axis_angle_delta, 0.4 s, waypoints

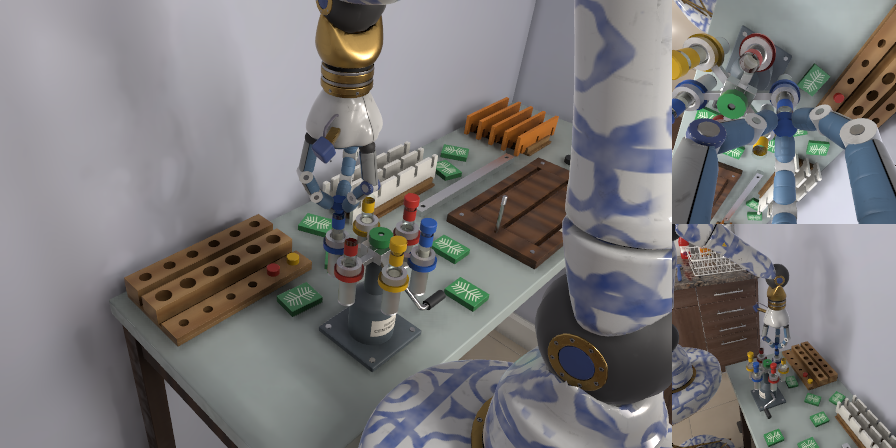R 424 -72 231, 0 -1 -100, 100 -1 0, 14, tips 0 -15 146, 14 8 146, -12 8 146. Base. Camera -12 408 653, 55 -60 -58, -71 -70 5

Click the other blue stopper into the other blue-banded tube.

position: 0.0 0.0 -0.6; gripper: 1.6; thumb: 0.0 2.4 -1.4; index: -3.0 -1.8 -2.4; middle: 3.0 -1.6 -2.4
base: 0.0 0.0 0.0
